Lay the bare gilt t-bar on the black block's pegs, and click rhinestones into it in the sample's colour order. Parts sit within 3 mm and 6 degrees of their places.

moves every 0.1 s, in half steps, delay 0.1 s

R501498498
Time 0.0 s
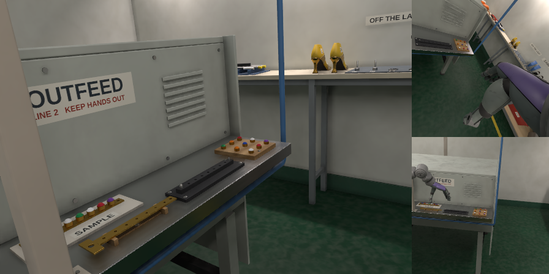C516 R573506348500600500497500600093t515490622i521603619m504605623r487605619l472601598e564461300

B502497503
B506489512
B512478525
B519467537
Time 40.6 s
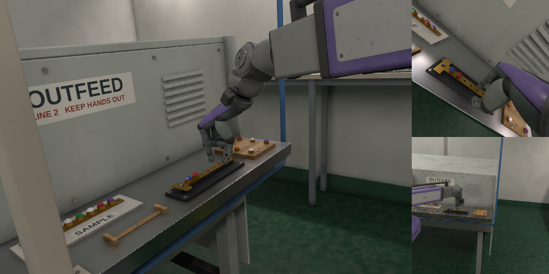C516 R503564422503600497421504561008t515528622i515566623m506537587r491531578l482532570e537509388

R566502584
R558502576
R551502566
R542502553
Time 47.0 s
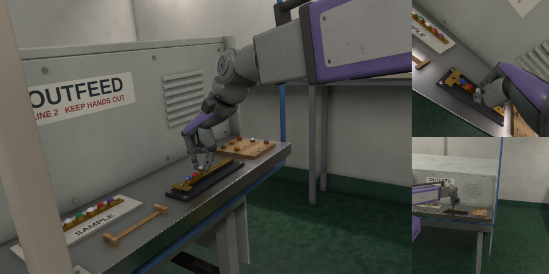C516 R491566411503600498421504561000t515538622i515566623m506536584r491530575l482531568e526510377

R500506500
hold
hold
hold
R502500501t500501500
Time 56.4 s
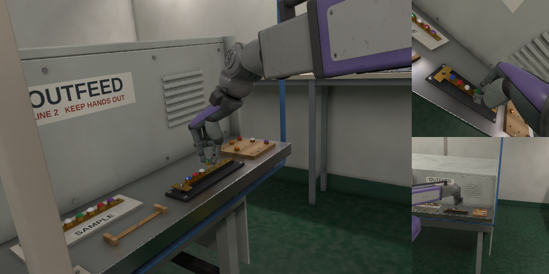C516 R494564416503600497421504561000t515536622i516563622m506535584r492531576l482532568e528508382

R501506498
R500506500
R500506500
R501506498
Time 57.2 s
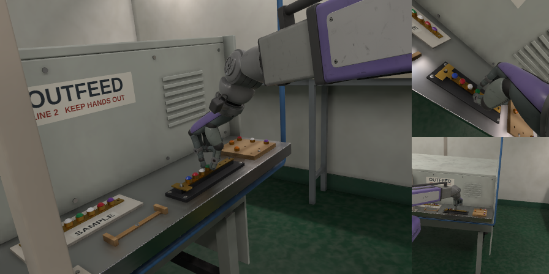C516 R494567416503600497421504561000t515537622i516563622m506535584r492531576l482532568e528511381

hold
Ri500499500r500500499
R502500499t500501500r500500501
Rt500499500i500501500
R500500500
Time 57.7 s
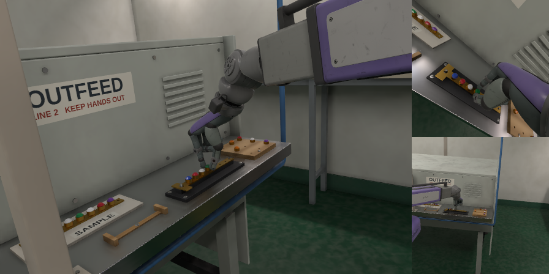C516 R494567416503600497421504561000t515536622i516564622m506535584r492531576l482532567e528511381

R500500500t500498500i500501500
Ri500501500
Rt500497500i499503500
R502492501t500494500i499503500m500500501l500500501
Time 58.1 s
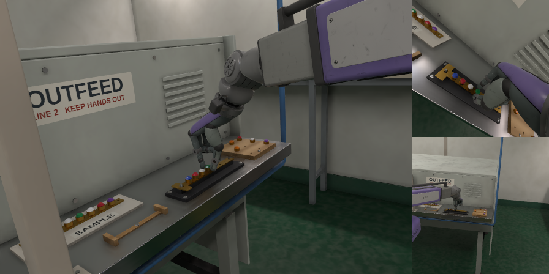C516 R494567416503600497421504561000t515535622i516565622m506535584r492531576l482532568e528511381

R502488499i500502500m500501502r500500501l500500502
R505484495i500500501m500501502l500501502
R510484492m500501502l500501502
R515488490
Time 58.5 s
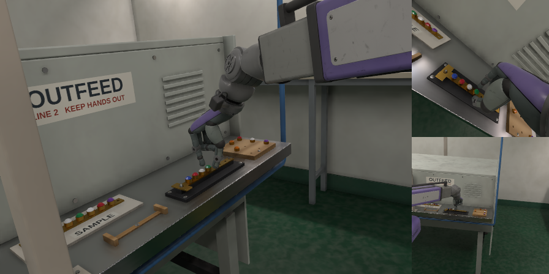C516 R494565416503600497421504561007t515529622i515567623m506536585r492531577l482532569e529510381

R516494486
R513500491l500500501
R505506497
R502512501
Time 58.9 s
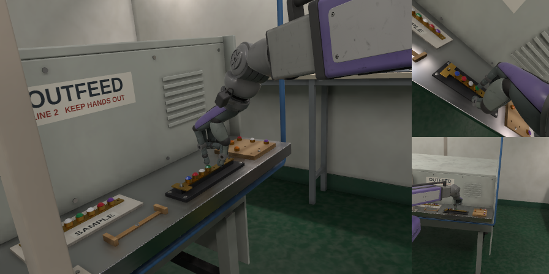C516 R497564413503600497421504561007t515529622i515567623m506536586r492531578l482532570e531509379

R500516500
R501520498501500498500
R501526498
R502524499i500499500
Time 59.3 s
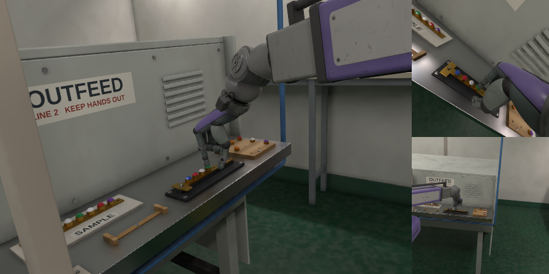C516 R497566414503600498421503562008t515529622i515567623m506536586r492531578l482532570e531511379

hold
hold
R502516499i500499500
R502506499
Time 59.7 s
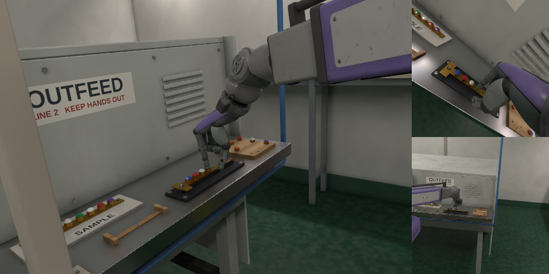C516 R497566414502600499421502562008t515529622i515567623m506536586r492531578l482532570e531511378

R502500499i500498500
R504492499
R506488502
R508488508
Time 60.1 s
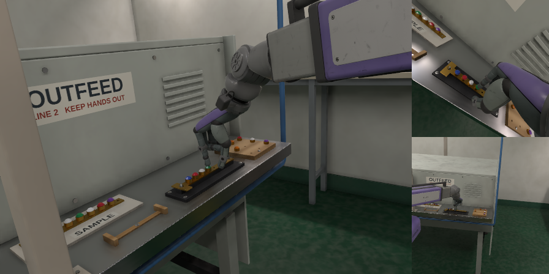C516 R497565414503600498421504561007t515529622i515566623m506536586r492531578l482532570e531509378

R513492520500500500500
R518496534i500501500
R526500551
R535502568
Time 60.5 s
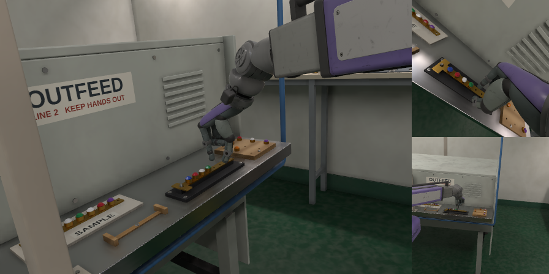C516 R501564421504600498421504561007t515529622i515566623m506537586r492531578l482532570e534508385

R543502584
R549502594
R550502597
R550502597
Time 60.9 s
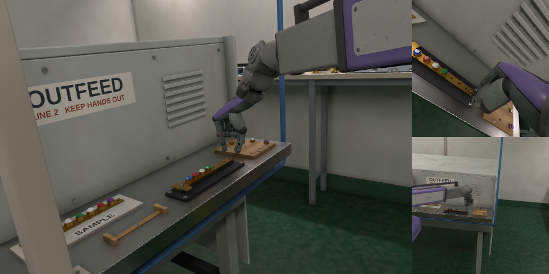C516 R511564440503600497421504561007t515529622i515567623m506537586r492531578l482532570e541509403

R548502596
R550504592
R545504585
R538502573
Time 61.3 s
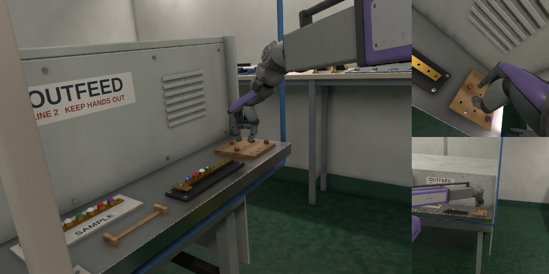C516 R520565460503600497421504561007t515529622i515567623m506537586r492531578l482532570e549510423

R530502556
R524502542
R514508526
R506512514
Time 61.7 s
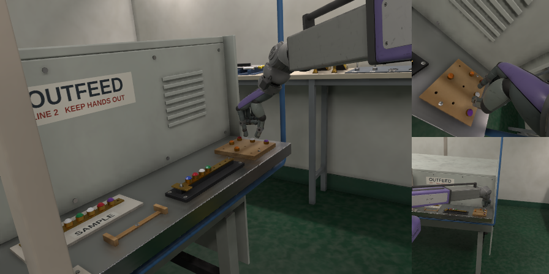C516 R525566469503600497421504561007t515529622i515567623m506537586r492531578l482532570e553512432

R503514505
R502512501
R501506498
hold
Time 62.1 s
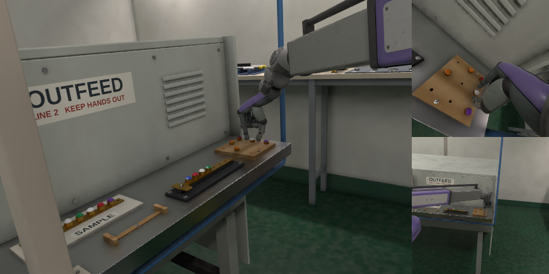C516 R526569470504600497421504561007t515529622i515567623m506537586r492531578l482532570e553514433

R501498498
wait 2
R503500497t500504500i500496500
R504500495t500505500i500495499
Rt500505500i501495499
Rt500505500
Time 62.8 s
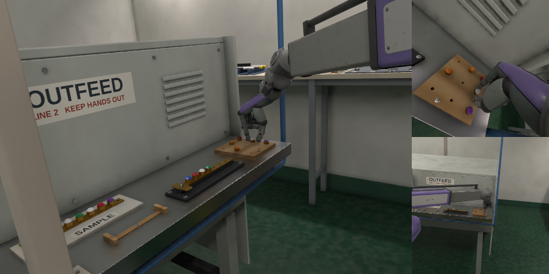C516 R526570470504600498421504561003t515532622i516564622m506537586r492531578l482532570e553514432

Rt500504500i499506501
R502500499t500504500i499507501
Rt500501499i499504500l501500500
Rt500502499i500498500m500499498r500500498l501500499
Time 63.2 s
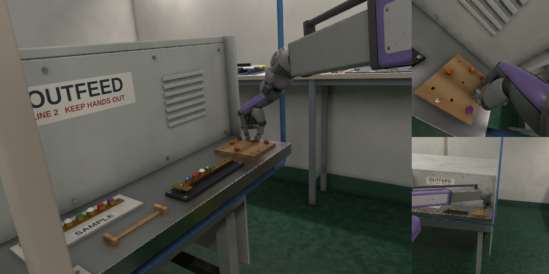C516 R526570470504600498421504561000t515537622i515568623m506537586r492531578l482532570e554515432

hold
Rt500502500i500499500m500500501r500500501l500500501
Rt500503501i501496500
R501500498t500499500i500498500m500500501r499500500l500500501
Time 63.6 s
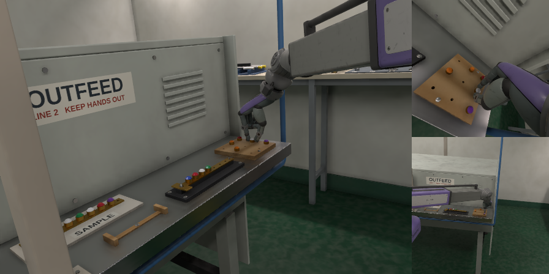C516 R526570470504600498421504561000t515538622i515566623m506536585r492531577l482532569e554515432

Rt500500499m500499499r500500498l501500499
Rm500499498r500500497
Rt500502499i500498500m500499498l501500498
hold
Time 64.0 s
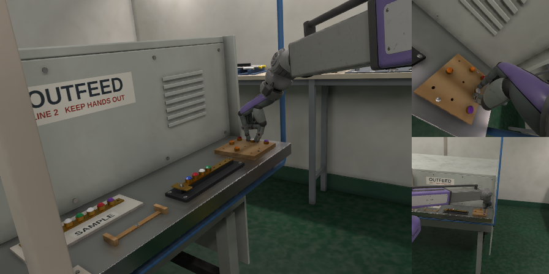C516 R526570470504600498421504561000t515537621i515565623m506535585r492531576l482532569e554515432

Rm500500499r500499498
Rm500500499
R500498500
R500492500
R501486498t501502500
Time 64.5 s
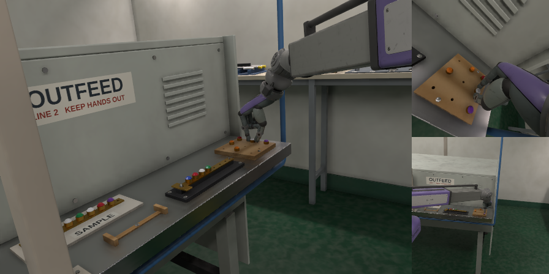C516 R526570470503600498421504561000t515537621i515565623m506535584r492530575l482532568e554515432

R499476496
R494472490
R483472471
R471478448
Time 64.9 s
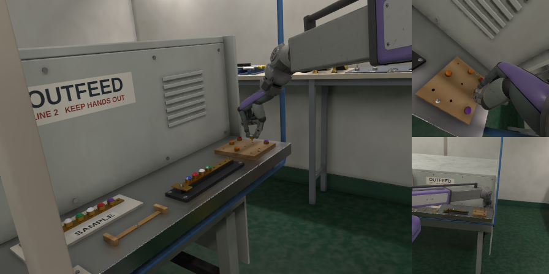C516 R526566469503600498421504561000t515537622i515565623m506535584r492530575l482532568e553511432

R459486429
R452494417
R447498407
R447498405
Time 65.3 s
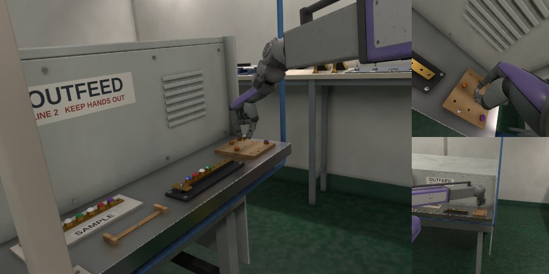C516 R517563453504600498421504562000t515537622i515565623m506535584r492530575l482532568e544509413

R447498407
R448500411
R452500418
R459498429
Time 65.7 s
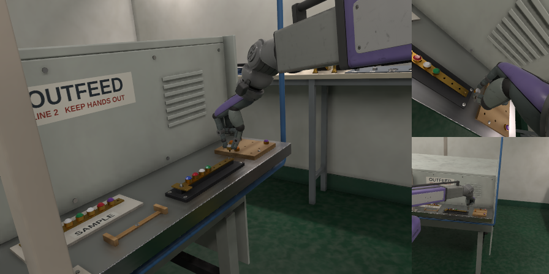C516 R507563436504600498421504562000t516537622i515565623m506535584r492530575l482532568e538508399

R468498442
R477498456
R483498471
R488498482
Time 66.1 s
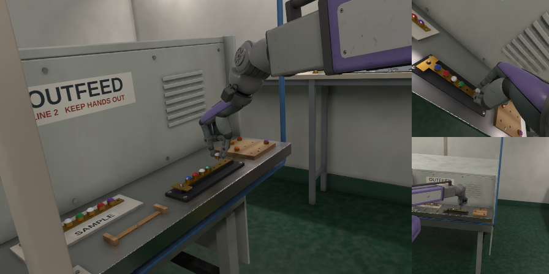C516 R500563423504600498421504562000t516537622i515565623m506535584r492530575l482532568e532508388

R496498491
hold
hold
hold
